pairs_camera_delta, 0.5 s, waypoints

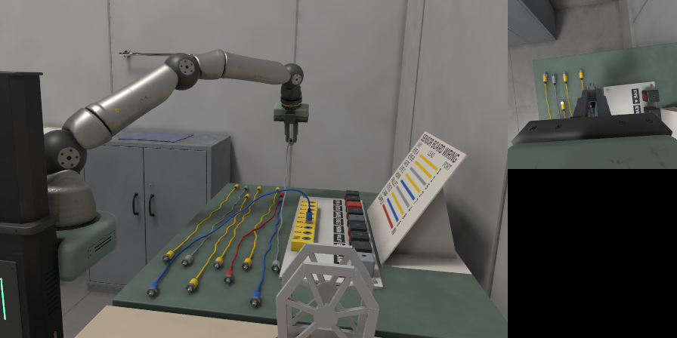R 128 -105 1504, 5 84 55, 98 7 -19, 14. Base. Camera 413, 3 -98 -21

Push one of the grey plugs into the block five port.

position x=-47 y=+20 z=-179 rotation rx=-28.8 ry=-0.2 rz=+6.2 grip=-14
